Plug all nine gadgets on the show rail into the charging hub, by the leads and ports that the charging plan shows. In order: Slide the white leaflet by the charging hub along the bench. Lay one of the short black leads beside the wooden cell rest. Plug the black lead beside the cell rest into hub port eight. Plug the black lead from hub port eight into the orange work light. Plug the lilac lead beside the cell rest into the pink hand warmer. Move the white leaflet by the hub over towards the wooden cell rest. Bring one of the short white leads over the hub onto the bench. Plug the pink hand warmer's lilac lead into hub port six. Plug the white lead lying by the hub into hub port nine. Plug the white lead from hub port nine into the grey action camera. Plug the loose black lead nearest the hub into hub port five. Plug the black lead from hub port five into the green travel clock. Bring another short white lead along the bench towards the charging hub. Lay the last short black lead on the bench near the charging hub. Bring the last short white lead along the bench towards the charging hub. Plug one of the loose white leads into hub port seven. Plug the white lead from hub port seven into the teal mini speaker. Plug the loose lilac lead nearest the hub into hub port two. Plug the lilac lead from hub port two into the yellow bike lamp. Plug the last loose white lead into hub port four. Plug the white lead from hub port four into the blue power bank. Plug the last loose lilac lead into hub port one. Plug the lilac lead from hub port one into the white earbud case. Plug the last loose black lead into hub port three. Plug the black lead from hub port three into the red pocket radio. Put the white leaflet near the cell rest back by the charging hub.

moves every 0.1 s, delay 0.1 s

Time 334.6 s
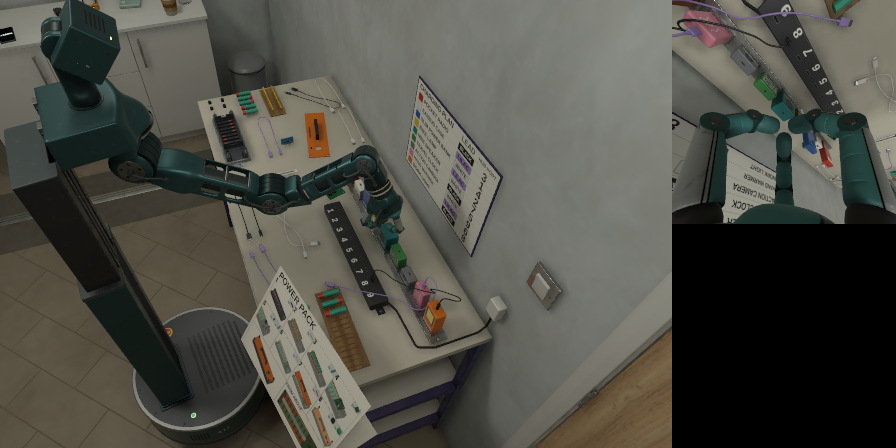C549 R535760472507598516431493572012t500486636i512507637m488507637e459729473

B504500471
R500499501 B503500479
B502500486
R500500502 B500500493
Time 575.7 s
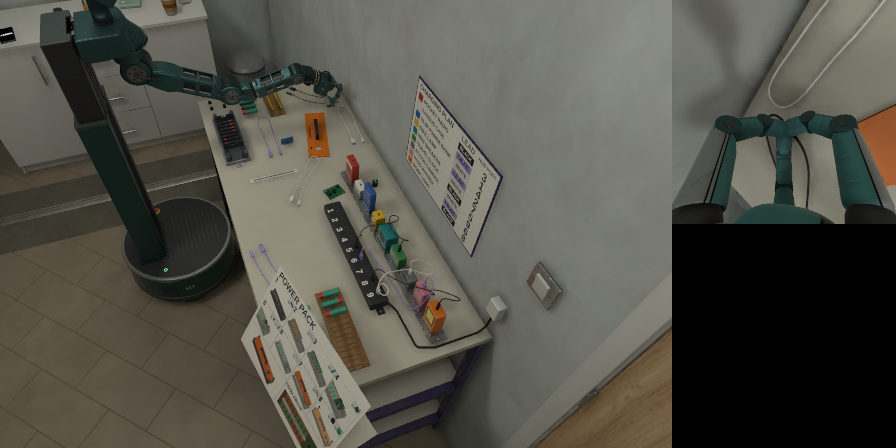C549 R499811688540590518418543463000t500496637i507504637m493504637e398775655

hold
hold
hold
hold
R498491501
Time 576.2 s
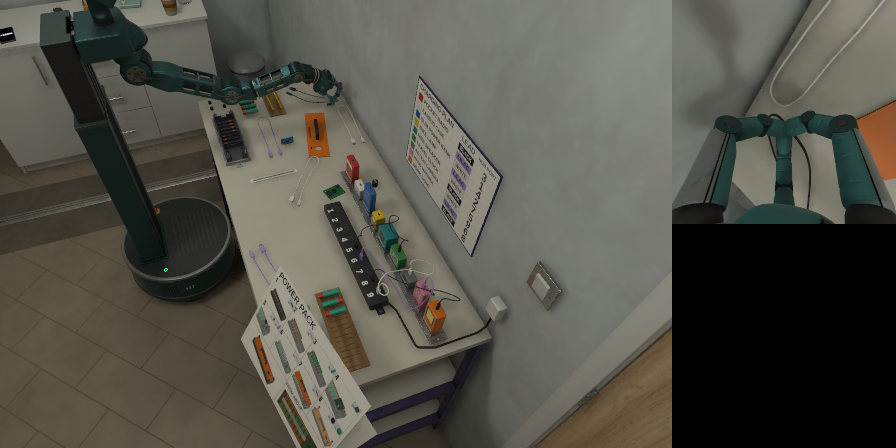C549 R499810688540590518418543463000t500496637i507504637m493504637e398775655

R496482502499498501500
R492470504498497502500
R488463505497496502500
R485460507497496502500
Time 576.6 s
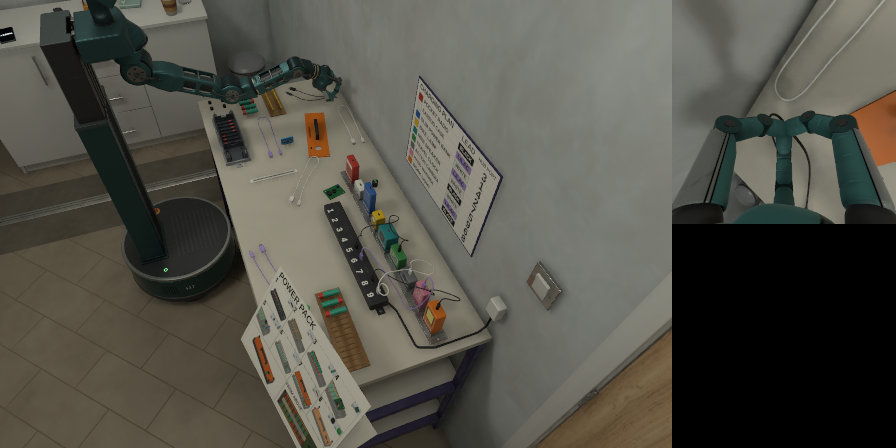C549 R497803689538591517418542461000t500496637i507504637m493504637e399774655

R483462508497496502500
R481463511497496502500
R480464513497495502500
R477466515497494502500
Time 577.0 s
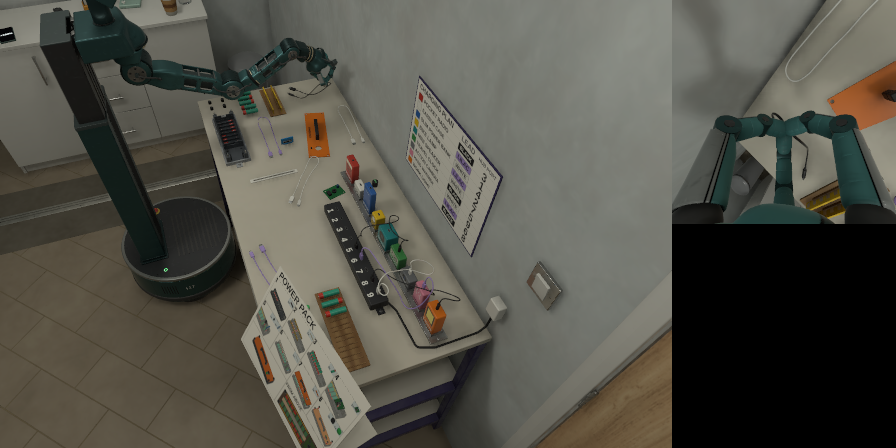C549 R490787693535592516420538455000t500496637i507504637m493504637e399770658

R475469515497494502500
R474470517497494502500
R473472518497494501500
R474476518497494501500
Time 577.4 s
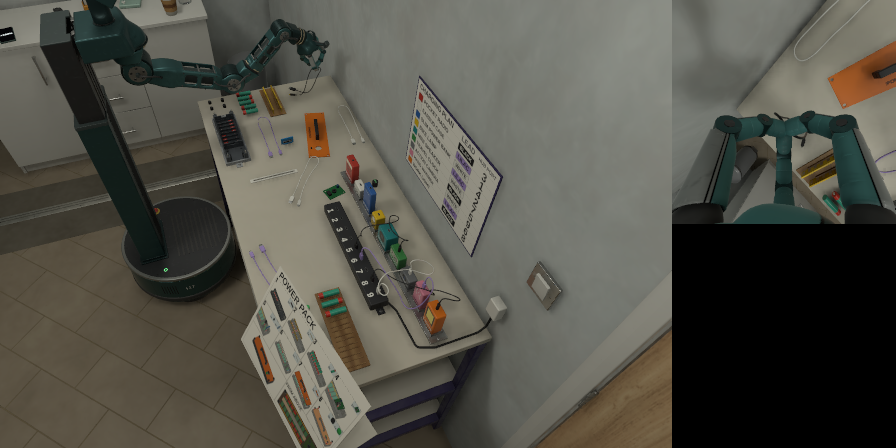C549 R480773699532594514423534446000t500496637i507504637m493504637e399766663

R476480515497495501500
R480484513498496501500
R484487510499497501500
R491493506499498501500
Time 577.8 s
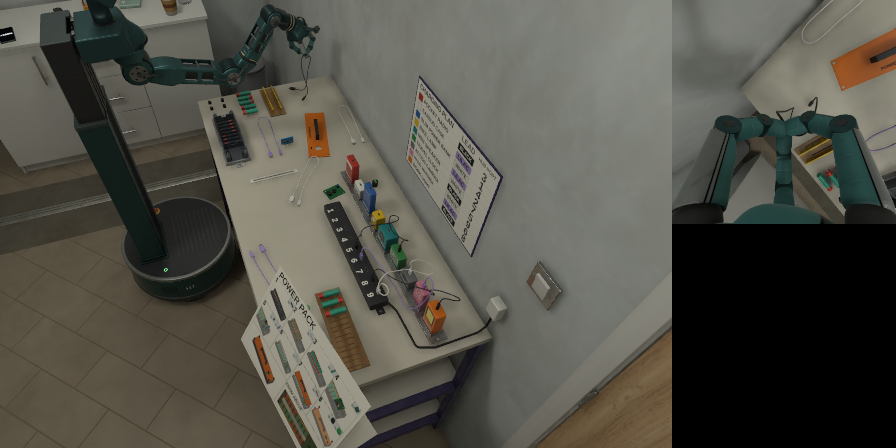C549 R470765706530594513427532440000t500496637i507504637m493504637e398764668

R497497502
hold
hold
hold
